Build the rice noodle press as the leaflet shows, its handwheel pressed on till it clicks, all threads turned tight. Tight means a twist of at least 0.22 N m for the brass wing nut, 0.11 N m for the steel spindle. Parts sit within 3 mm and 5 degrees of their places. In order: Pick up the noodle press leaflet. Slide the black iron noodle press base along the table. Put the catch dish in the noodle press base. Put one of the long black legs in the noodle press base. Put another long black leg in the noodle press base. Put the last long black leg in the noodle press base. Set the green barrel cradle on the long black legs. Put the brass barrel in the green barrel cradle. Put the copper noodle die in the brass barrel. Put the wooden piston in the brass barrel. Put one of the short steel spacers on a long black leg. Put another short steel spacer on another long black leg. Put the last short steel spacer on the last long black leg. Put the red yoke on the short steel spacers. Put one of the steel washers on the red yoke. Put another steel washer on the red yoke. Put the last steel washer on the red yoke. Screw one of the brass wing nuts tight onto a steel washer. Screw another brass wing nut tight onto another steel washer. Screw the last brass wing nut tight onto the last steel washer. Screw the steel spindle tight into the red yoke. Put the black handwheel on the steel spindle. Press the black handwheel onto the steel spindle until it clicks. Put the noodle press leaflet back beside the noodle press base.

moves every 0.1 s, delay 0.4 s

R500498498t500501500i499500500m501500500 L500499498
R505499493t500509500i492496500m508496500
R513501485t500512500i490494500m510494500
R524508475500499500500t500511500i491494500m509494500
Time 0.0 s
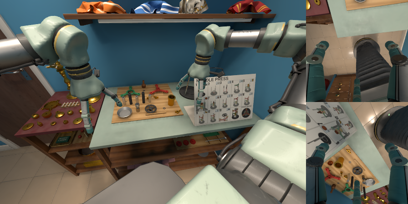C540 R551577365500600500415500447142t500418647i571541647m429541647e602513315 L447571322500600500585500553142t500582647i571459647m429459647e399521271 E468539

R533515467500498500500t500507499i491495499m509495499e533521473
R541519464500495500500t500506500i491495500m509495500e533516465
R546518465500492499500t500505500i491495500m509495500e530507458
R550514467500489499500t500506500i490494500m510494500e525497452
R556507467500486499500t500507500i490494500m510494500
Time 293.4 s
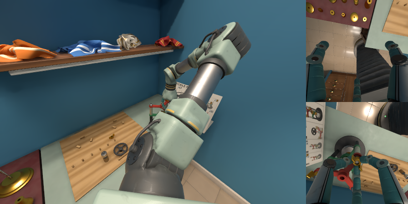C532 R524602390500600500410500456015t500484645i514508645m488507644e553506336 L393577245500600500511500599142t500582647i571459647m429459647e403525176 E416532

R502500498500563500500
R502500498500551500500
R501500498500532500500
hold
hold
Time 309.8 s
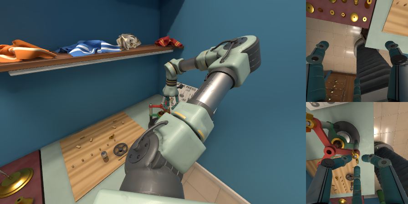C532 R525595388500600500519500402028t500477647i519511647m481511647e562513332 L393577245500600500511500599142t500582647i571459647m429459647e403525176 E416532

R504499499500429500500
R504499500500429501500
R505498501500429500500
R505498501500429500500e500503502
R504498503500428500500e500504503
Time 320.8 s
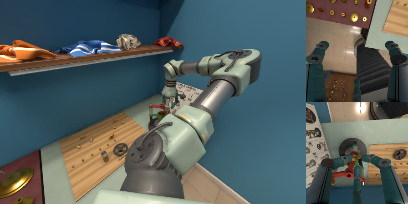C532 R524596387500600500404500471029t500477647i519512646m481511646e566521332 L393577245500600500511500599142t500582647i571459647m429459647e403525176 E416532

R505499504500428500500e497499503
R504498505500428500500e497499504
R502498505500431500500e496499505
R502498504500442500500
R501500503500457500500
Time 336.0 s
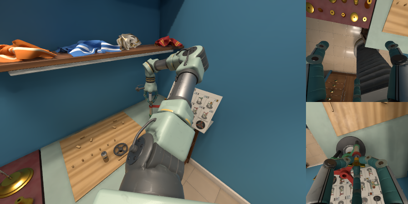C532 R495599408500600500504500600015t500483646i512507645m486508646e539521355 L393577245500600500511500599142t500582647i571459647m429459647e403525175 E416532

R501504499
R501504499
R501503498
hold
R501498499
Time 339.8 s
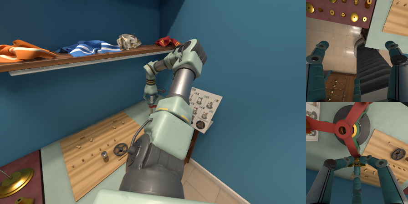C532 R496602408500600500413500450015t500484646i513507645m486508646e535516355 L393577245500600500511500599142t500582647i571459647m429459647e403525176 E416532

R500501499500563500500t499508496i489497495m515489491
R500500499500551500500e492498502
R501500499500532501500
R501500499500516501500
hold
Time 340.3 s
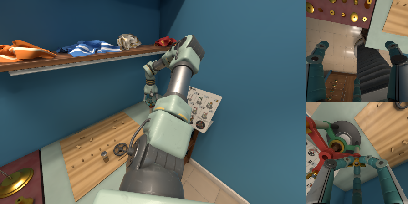C532 R495602408500600500414500551015t500484646i513507645m486508646e531513355 L393577245500600500511500599142t500582647i571459647m429459647e403525176 E416532

hold
hold
Rt499504498i494499498m507494496
Rt500501500i499500500m501500500
Rt500499500i501501500m499501500
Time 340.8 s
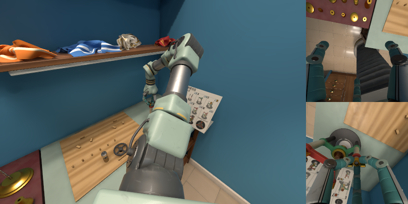C532 R495602408500600500438500578015t500484645i513507645m486508646e530512354 L393577245500600500511500599142t500582647i571459647m429459647e403525176 E416532

Rt500497500i502502500m498501500
Rt500497500i503502500m498501500
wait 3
R501491498
R501479499
R501472499500496500500t500499500i501501500m499501500
R501475499500489500500i502502501m498501500
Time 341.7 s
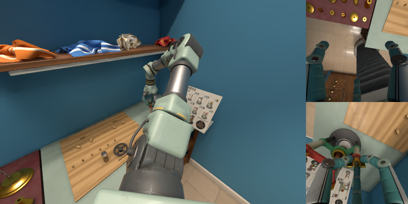C532 R495603408500600500438500578023t500480646i516509645m483510646e530512354 L393577245500600500511500599142t500582647i571459647m429459647e403525175 E416532

R501484498500474500500t500499501
R501492498500456500500t500499501i502501501
R502496498500440500500
R502498498500432500500t500499500
R502499498500429500500i501501500e508511504
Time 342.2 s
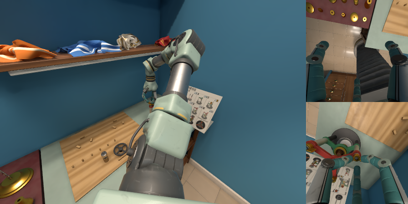C532 R495596408500600500435500576025t500479646i517510645m482511646e530509352 L393577245500600500511500599142t500582647i571459647m429459647e403525175 E416532

R502499498500429500500
R502499497500429500500
R502499497500429500500
R503498497500429500500
R504498499500429500500
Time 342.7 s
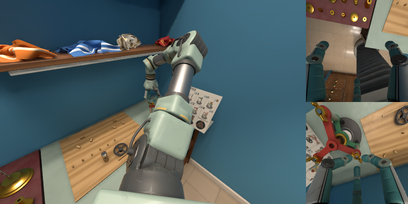C532 R496594408500600500400500506028t500478647i519511646m481511646e533511352 L393577245500600500511500599142t500582647i571459647m429459647e403525175 E416532

R504498499500429500500e505509502
R504499500500429500500
R504499501501429500500
R504498502501429500500
R503498503500429500500
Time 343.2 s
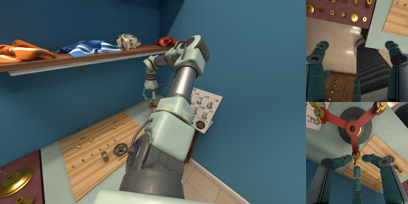C532 R496594407500600500444500417029t500478647i520511646m481511646e536513353 L393577245500600500511500599142t500582647i571459647m429459647e403525175 E416532

R502498503500429500500
R501498504500429500500
R500499504500429500500e499509505
R499499504500428500500
R498499503500428500500
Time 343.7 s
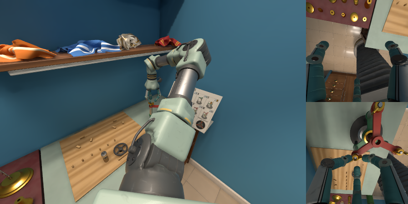C532 R498594408500600500542500409029t500478647i520511646m481511646e538516353 L393577245500600500511500599142t500582647i571459647m429459647e403525175 E416532

R497498503500429500500
R495498501500429500500
R495498500500437500500
R496498499500449500500
R498503498500467500500
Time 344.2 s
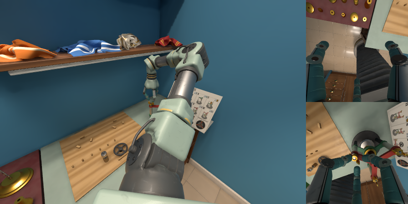C532 R497594410500600500600500491029t500478647i520511646m481511646e537518354 L393577245500600500511500599142t500582647i571459647m429459647e403525175 E416532

R500511498500483501500
R501516498500499501500e502513506
R502514499500512501500
R504508499500529500500
R506503499500547500500
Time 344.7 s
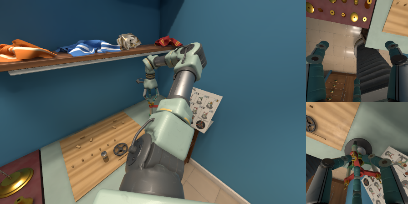C532 R495594411501600500573500568029t500478647i520511646m481511646e536519355 L393577245500600500511500599142t500582647i571459647m429459647e403525175 E416532

R507500498500561500500
R507499497500568500500m499500500e501499499
R507499496500570500500e501499499
R506499495500570500500t500501500e502498498
R505499494500571500500m498499501e501497498
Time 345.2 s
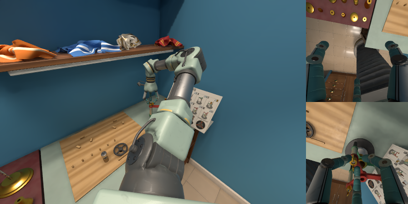C532 R495600411500600500582500558029t500477647i520511646m481511646e537522356 L393577245500600500511500599142t500582647i571459647m429459647e403525175 E416532

R504499493500571500500e501496498
R503499492500571500500e500496498
R501499492500570500500m499498500e499496498
R500498492500570500500e498496499
R498498493500570500500e497496499
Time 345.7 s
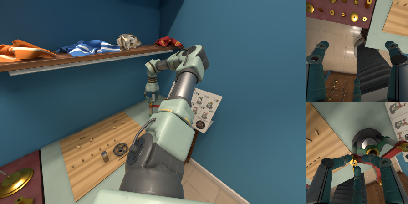C532 R498600410500600500589500455030t500477647i520511646m481512646e539520355 L393577245500600500511500599142t500582647i571459647m429459647e403525175 E416532

R497498493500571500500m499497500e495495500
R496499494500571500500t500501499e494495501
R495499495500571500500e493495501
R495498497500571500500e492496502
R495499498500571500500
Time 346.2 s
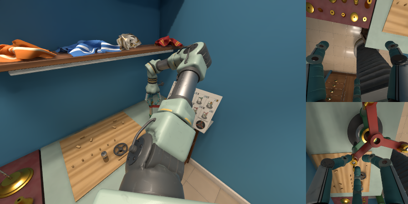C532 R498600407500600500508500400030t500477647i520511646m481512647e539518354 L393577245500600500511500599142t500582647i571459647m429459647e403525175 E416532

R495498499500570500500
R495499500500570500500
R495498502500570500500m498498499
R496499503500571500500t500500501e489498504
R497498504500571500500e489499504
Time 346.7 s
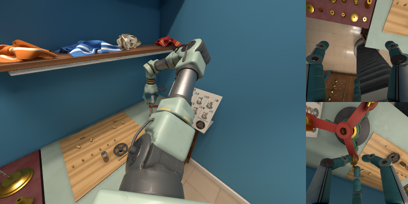C532 R496600406500600500419500442029t500478646i520511646m481511647e537516353 L393577245500600500511500599142t500582647i571459647m429459647e403525175 E416532

R498499504501565500500
R499499504501555500500
R500498502501539500500m498499501
R501498501500522501500m498499501
R501498499500509501500t500501499
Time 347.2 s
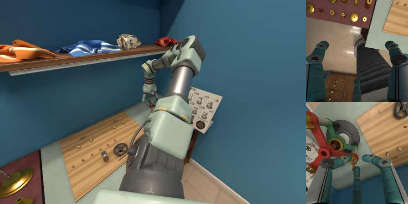C532 R494600407500600500408500539029t500477647i520511646m481511646e533514354 L393577245500600500511500599142t500582647i571459647m429459647e403525175 E416532

hold
hold
hold
R501492497500485500500
R502486496500469500500t500502499
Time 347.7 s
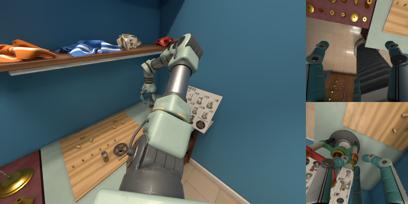C532 R493600408500600500442500581030t500477647i520511646m480511646e530512355 L393577245500600500511500599142t500582647i571459647m429459647e403525175 E416532

R503482494500450500500m499500500
R504483494500439500500t500500501m501501500e509501497
R505489494500432500500t500499501e510504498
R505494496500429500500m501501500e509507500
R505498498500429500500e507507501
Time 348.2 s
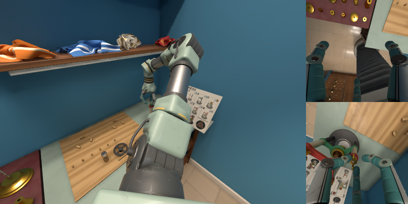C532 R493598408500600500431500573029t500478646i520511646m479510647e531512354 L393577245500600500511500599142t500582647i571459647m429459647e403525175 E416532

R505499499500429500500e506508502
R505499500500429500500e505508503
R504498500500428500500
R503498500500428500500
R502498500500428500500
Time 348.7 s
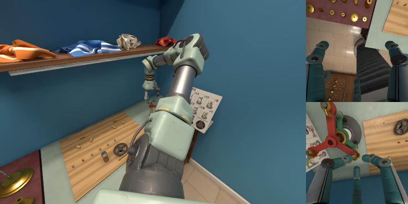C532 R495594406500600500401500487029t500478647i520511646m480511647e535512353 L393577245500600500511500599142t500582647i571459647m429459647e403525175 E416532

R502498500501428500500
R502498500500429500500
R502498499500429500500e503507502
R502499499500429500500
R502499499500428500500
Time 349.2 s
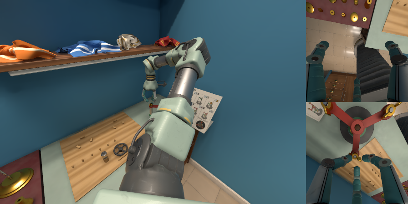C532 R496595407500600500462500408029t500478647i520511646m480511647e537515353 L393577245500600500511500599142t500582647i571459647m429459647e403525175 E416532

R502499498500428500500
R503498498500428500500
R503498498500428501500
R504498499500429501500e503506501
R505499500500429500500e503507502
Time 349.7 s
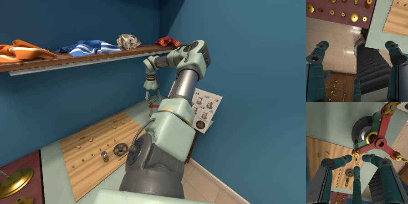C532 R496595407500600500560500420029t500478647i520511646m480511647e539517353 L393577245500600500511500599142t500582647i571459647m429459647e403525175 E416532

R505499501500429500500
R505498501500428500500
R504498503500428500500
R503498503500430500500
R502499504500442500500
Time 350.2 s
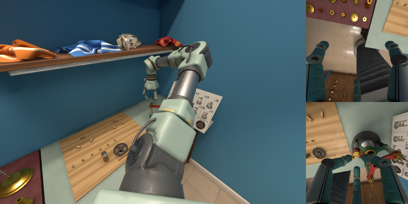C532 R497594407500600500599500511029t500478647i520511646m480511647e540518353 L393577245500600500511500599142t500582647i571459647m429459647e403525175 E416532

R501500503500457500500
R500507501500476500500
R501514499500491500500
R501515498500506500500e501512505
R502511497500520500500
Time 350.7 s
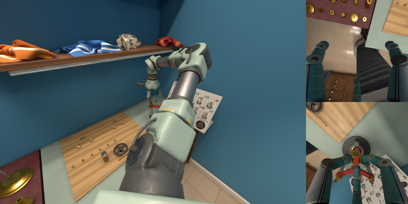C532 R498594409500600500543500590029t500478647i520511646m480511647e540519353 L393577245500600500511500599142t500582647i571459647m429459647e403525175 E416532

R501505495501539500500
R501501493500556500500
R499499492501567500500
R498499492500571500500e500499500
R496499494500572500500e499500501
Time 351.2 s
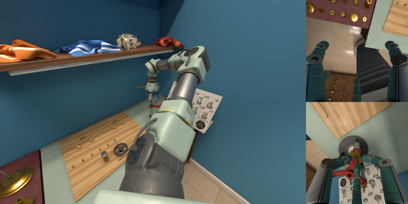C532 R498599409500600500531500595029t500478647i520511646m480511647e540521355 L393577245500600500511500599142t500582647i571459647m429459647e403525175 E416532

R495499495500572500500t500499500e499501501
R495499496500572500500
R494499497501572500500
R494498498501572500500t500498500
R494499500501572500500
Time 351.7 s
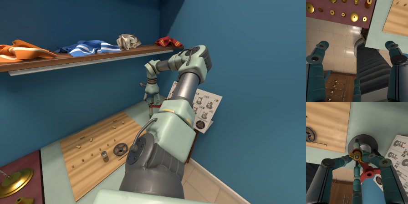C532 R498600407500600500594500534029t500478647i520512646m480511647e541521354 L393577245500600500511500599142t500582647i571459647m429459647e403525176 E416532

R495498501500572500500e493502504
R495499502500572500500t500498501
R496498503500572500500i499499500
R497499504500572500500
R498499505500572500500i498499500
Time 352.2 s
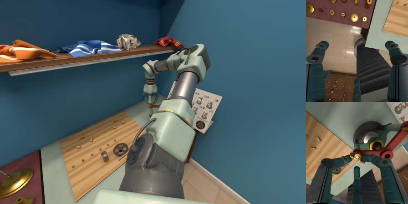C532 R495600406500600500577500436030t500478646i520512646m480511647e539519354 L393577245500600500511500599142t500582647i571459647m429459647e403525176 E416532

R499499505500572500500e493503505
R501498505501572500500i497500500
R502499505501572500500
R504499505501572500500t500501500
R505499504500572500500
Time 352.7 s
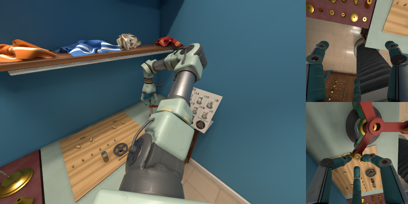C532 R493600407500600500483500401031t500476647i521511647m480511647e536519356 L393577245500600500511500599142t500582647i571459647m429459647e403525175 E416532

R506498503500572500500
R506498502500572500500t500501499e497500501
R507499501501572500500i498501499
R507499500501570500500t500502499
R507498499500562500500
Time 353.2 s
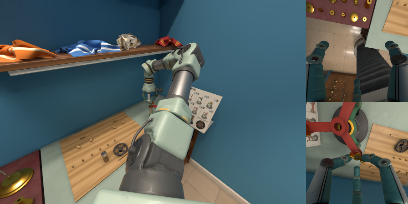C532 R493600410500600500410500456030t500476647i520511647m480511647e534519356 L393577245500600500511500599142t500582647i571459647m429459647e403525175 E416532

R505498498500550501500
R503498498500531501500
hold
hold
R501499499500501500500
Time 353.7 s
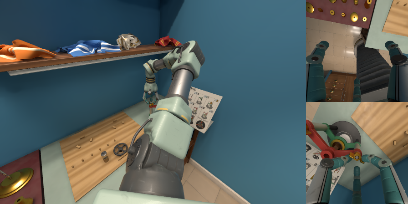C532 R496600411501600500421500562029t500477646i519511647m480511647e533517356 L393577245500600500511500599142t500582647i571459647m429459647e403525175 E416532

hold
hold
R499492499500485500500
R498486500500469500500t500502500i499500500
R496482500500450500500e500500500
R495483499500439500500t500500501i501500500e500502501
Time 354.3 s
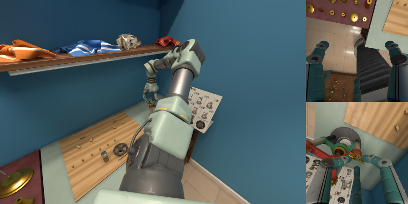C532 R497600411500600500441500581029t500477646i519511646m480511647e533516355 L393577245500600500511500599142t500582647i571459647m429459647e403525175 E416532

R495489497501431500500t500499500
R496494496500429500500
R498498495500428500500t500499500
R499498495500428500500
R499498495500428500500
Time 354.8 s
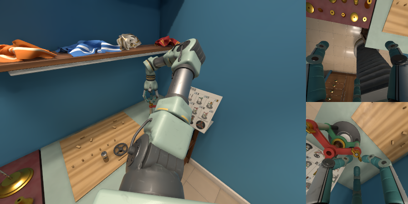C532 R495596411500600500411500546028t500479647i518512646m480511647e534516355 L393577245500600500511500599142t500582647i571459647m429459647e403525175 E416532

R500498495500428500500e504506501
R501498495500429500500
R502499496500429500500
R502499497500428500500
R502498497500428500500
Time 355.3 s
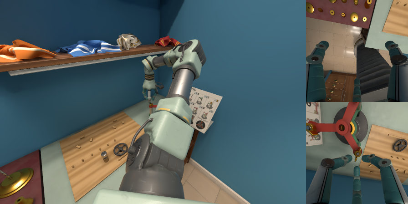C532 R494595410500600500416500446029t500478647i519512646m480511647e535516355 L393577245500600500511500599142t500582647i571459647m429459647e403525175 E416532

R501498497500428500500
R501498498500429500500e502505502
R501498498500428500500
R500499498500428500500
R500499497500428500500
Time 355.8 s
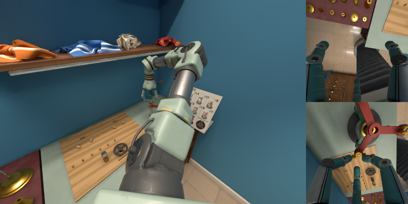C532 R494595409500600500504500400029t500478647i519512646m480511647e536518355 L393577245500600500511500599142t500582647i571459647m429459647e403525175 E416532

R499499497500428500500
R500498496500429500500e501504501
R500498495500429500500e502505501
R501498494500429500500
R501498494500428500500
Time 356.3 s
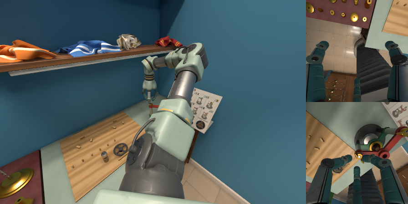C532 R494595408500600500588500453029t500478647i519512646m480511647e537519355 L393577245500600500511500599142t500582647i571459647m429459647e403525175 E416532

R504498495500428500500
R505499495499430500500
R505499496499442500500
R504500497500457500500
R503506498500476500500
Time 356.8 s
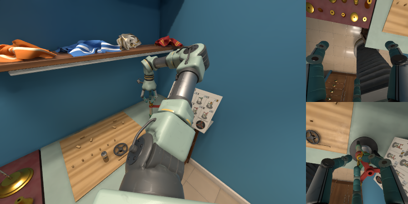C532 R494595407500600500585499553029t500478647i519512646m480511647e539519354 L393577245500600500511500599142t500582647i571459647m429459647e403525175 E416532

R502513498500490500500e502511505
R500515498500506500500
R499512499500521500500
R497506501500540500500
R496502502500557500500
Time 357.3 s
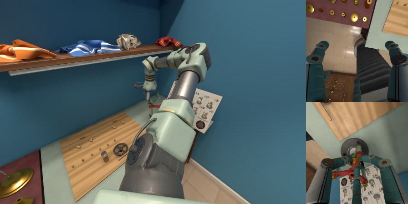C532 R495595406500600500523500597029t500478647i519512646m480511647e540519353 L393577245500600500511500599142t500582647i571459647m429459647e403525175 E416532

R496499503501567500500
R497499504501572500500e493504505
R498499505500573500500m501499500
R499499505500573501500i500501501
R501498505500573501500m502498500
